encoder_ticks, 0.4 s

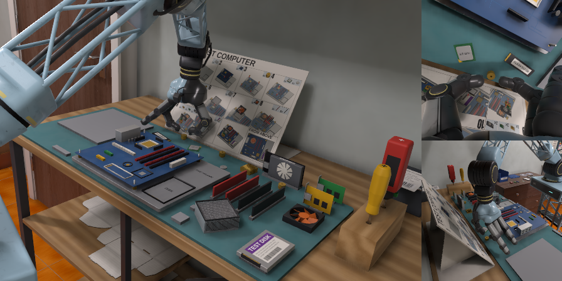R joints -5 52 40 80 -32 60 -73, 743 389 36, -3 5 -100, -54 84 6, 28, tips 0 -27 158, 30 124 158, 0 24 160, -30 124 157. Torso joints 463. Base. Camera 79 -598 514, 57 72 -39, 80 -59 8
1994,2638,2506,2961,1681,2726,1218,28,0,-27,158,30,124,158,0,24,160,-30,124,157,463,0,0,2048

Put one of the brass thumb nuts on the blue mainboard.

1989,2652,2497,2966,1674,2707,1223,27,0,-26,158,30,125,157,0,23,160,-30,125,157,463,0,0,2048
